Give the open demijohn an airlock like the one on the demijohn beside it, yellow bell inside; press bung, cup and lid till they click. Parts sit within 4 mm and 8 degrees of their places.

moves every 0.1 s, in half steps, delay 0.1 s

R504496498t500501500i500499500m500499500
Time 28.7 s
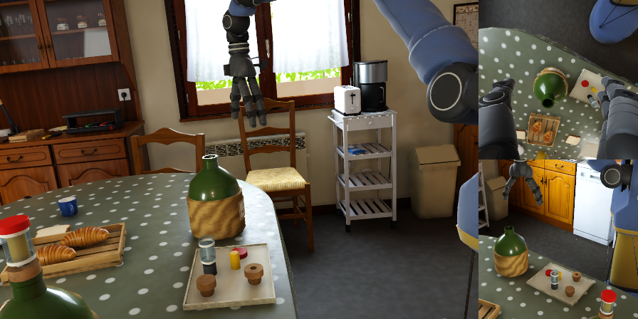C514 R498542542500600500534500406152t500408677i515590678m485590678e603437578

R504502489t500509500i500491500m500491500
R502508477500498500500t500512500i500488500m500488500
R500520458500496500500t500511499i500489499m500489499
R500530440500494500500t500508499i500490499m500490499
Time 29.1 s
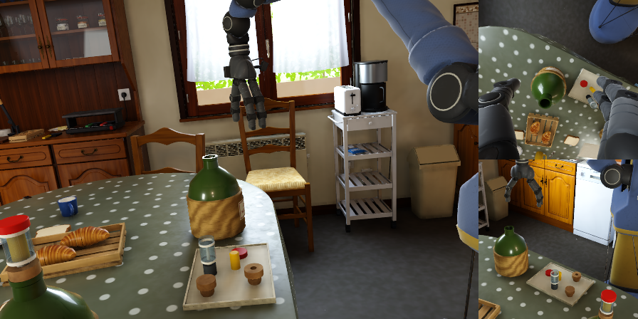C514 R498544538500600500535500406138t500419677i515579679m485579679e602437578

R501540427500494500500t500507500i500489500m500489500
R501546418500494500500t500506500i500488500m500488500
R499548414498492501500t500506500i500488500m500488500
R499550414498492501500t500507500i500488500m500488500
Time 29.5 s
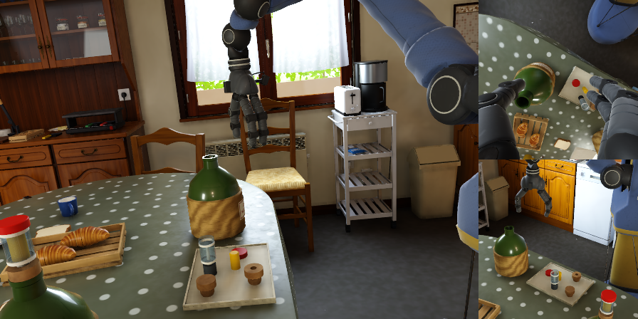C514 R498554522500600500540500408116t500427677i515566678m485566678e592439577

R500550416498494501500t500508500i500488500m500488500
R502552415498492501500t500509500i500488500m500488500e437510479
R500552416498492501500t500509500i500488500m500488500
R500552416498494501500t500509500i500489500m500489500
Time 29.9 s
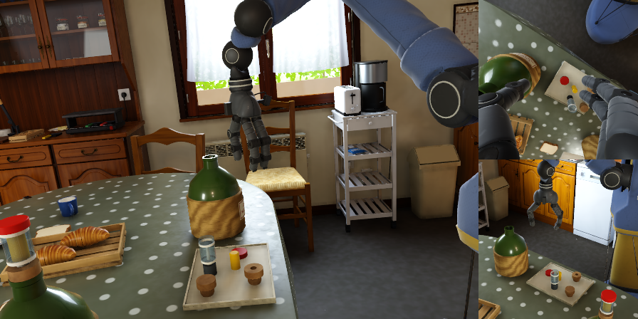C514 R497566503501600501545500411092t500437677i515551678m485551678e577440572

R501554418496492502500t500509500i500495500m500495500
R499556419496492502500t500509500i500496500m500496500
R499556419498494501500t500511500
R499556419498492501500t500505500i500495500m500495500
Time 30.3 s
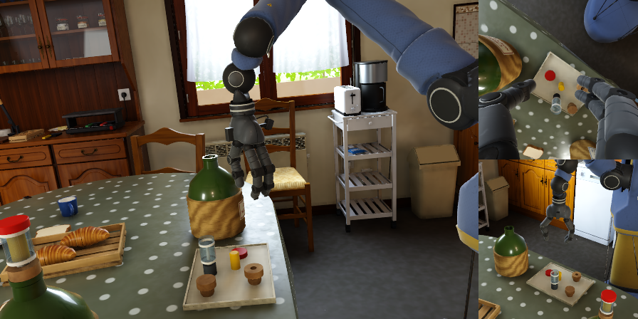C514 R496579485500600501550500413073t500448677i515543678m485543678e561440562

R500556420498492501500t500519497i500484497m500484497
R501558422498492501500t500504500i500498500m500498500
R500560425496492502500i500505500m500505500
R499560432496494502500t500494501i500509501m500509501
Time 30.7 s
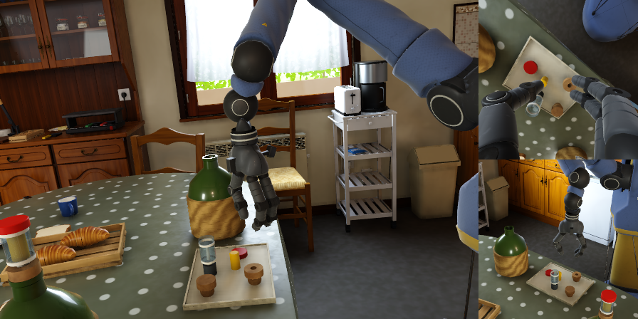C514 R496593467501600501555501416053t500460676i515535677m485535677e543442546

R499558447498494501500e436536459
R500550462e443552487
R501538479498498501500e457558512
R501528493e471548518
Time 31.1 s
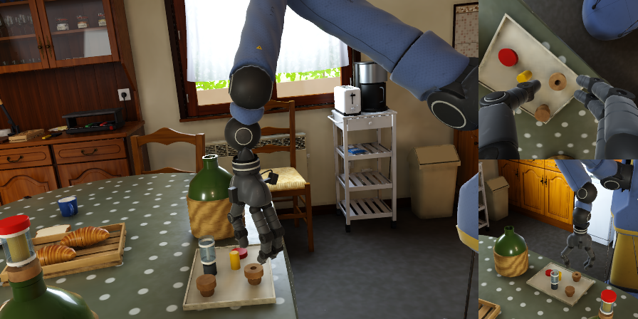C514 R496606457501600501558500418064t500456677i515542678m485542678e529449536

R502514499e484532517
R502502499
hold
hold
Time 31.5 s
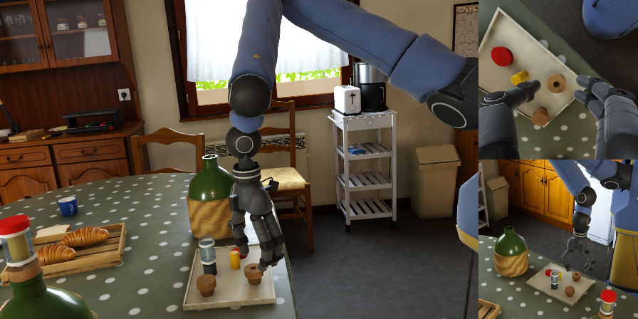C514 R496609457500600500558500418064t500456677i515542678m485542678e525455538

hold
R502498499
hold
R504496498
hold
R504496498
hold
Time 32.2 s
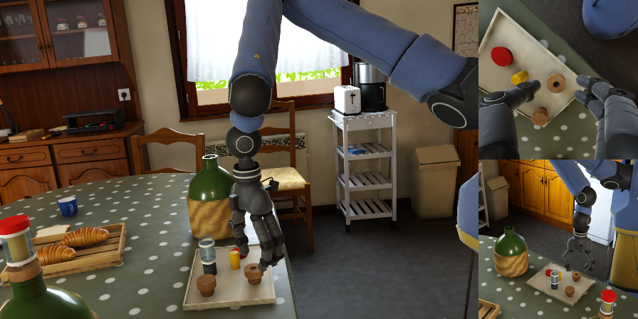C514 R496609456500600500558500418064t500456677i515542678m485542678e526455538

hold
R496508497t500505500i500495500m500495500e487530515
R492520497e475552523
R491530500t500505500e475546512
R493532499t500505500i500495500m500495500e478530500
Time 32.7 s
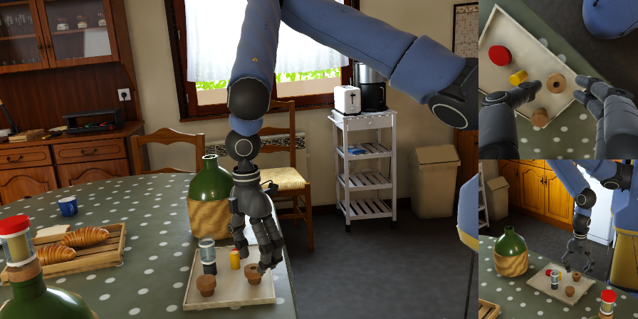C514 R495611456501600500558500418058t500459677i515539678m485539678e523460540

R499524498t500505500
R501512497t500505500i500496500m500496500
R502504499t500505500i500496500m500496500
Rt500505500i500496500m500496500
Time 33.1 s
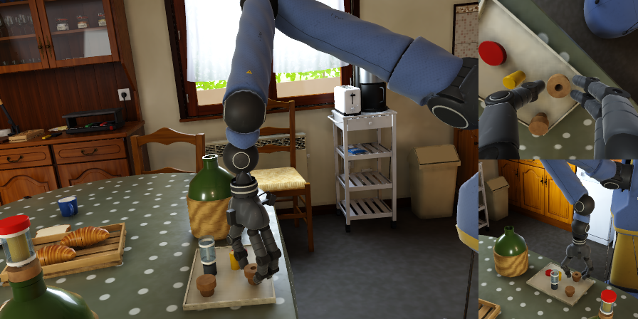C514 R493617456501600500558500418047t500465677i515535678m485535678e520464539

Rt500505500i500496500m500496500
Rt500505500i500496500m500496500
Rt500505500i500496500m500496500
Rt500500499i500501500m500496500
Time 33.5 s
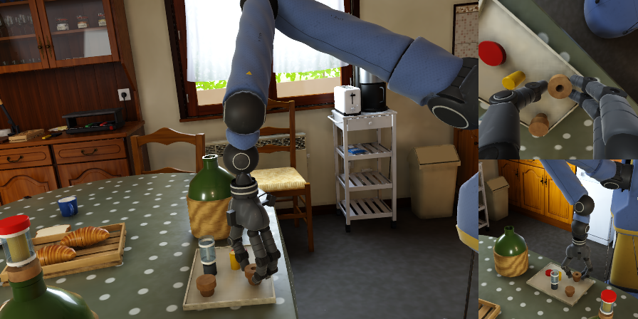C514 R493617456500600500558500418036t500471677i515530678m485530678e520465539

R504498498t500505498i500497499m500497499
Rt500516495i500488497m500490497
Rt500522493i500484496m500485496
Rt500520493i500485496m500485496
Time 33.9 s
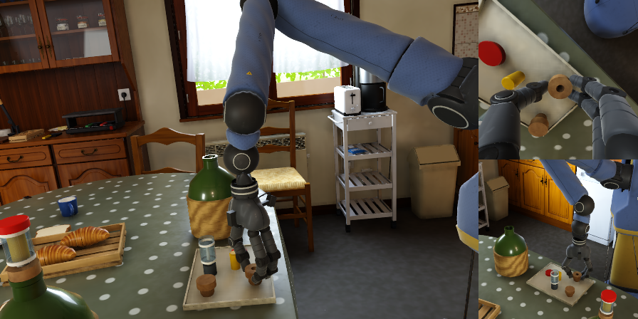C514 R493617456500600500558500418033t500473676i515529678m485528678e519465539

Ri500484495
Rm500484495
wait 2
R502480499
R499462503501498502500
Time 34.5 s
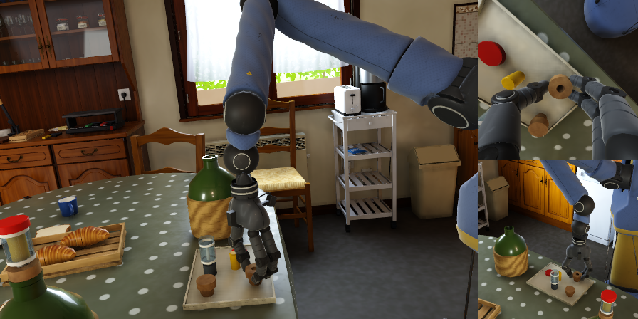C514 R493617456500600500558500418032t500474676i515529678m485528678e519465539

R496444515501496502500
R490430531500494500500
R483420543500494500500
R478418552500494500500t500522492i500482495m500482495
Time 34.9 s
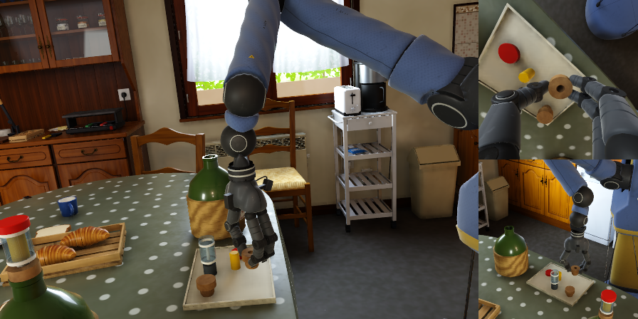C514 R492606460500600500560500420032t500474676i515529678m485528678e527459545

R478420557502492499500t500524490i500480493m500480493e554486554
R477420559502492499500t500527489i500478493m500478493
R475424560502494499500
R475426563502494499500
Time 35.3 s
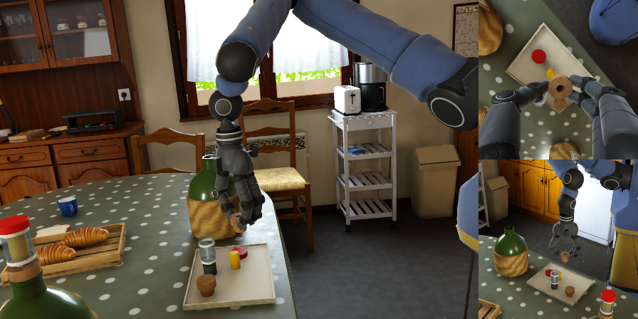C514 R487588473500600499565499424031t500474676i515529677m485528678e540455558

R473428568503492501500i500478493
R473430568503492501500
R472432571503494501500
R471436574504494498500
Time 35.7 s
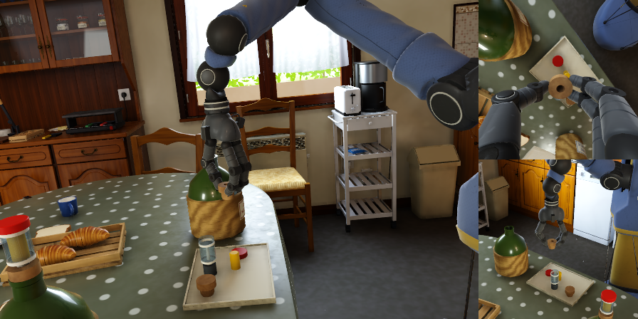C514 R481573488500600499569499427031t500474676i515529677m485528678e552452567

R470440576504494498500
R468444577503492501500e537466494
R465448581503492501500e535460490
R466450582503494501500e524476495
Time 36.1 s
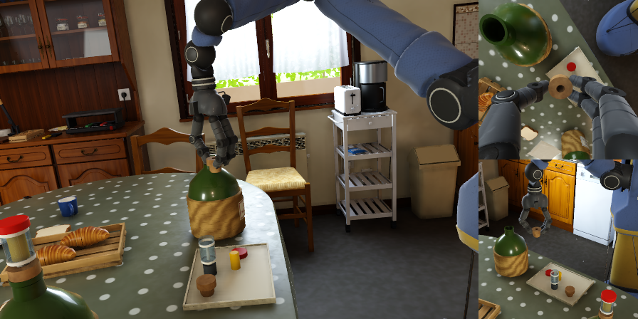C514 R474560505500600499573499431031t500474676i515529677m485528678e561448569

R467464584503494501500
R468476582503494501500
R473490570503494501500
R481504553503496501500
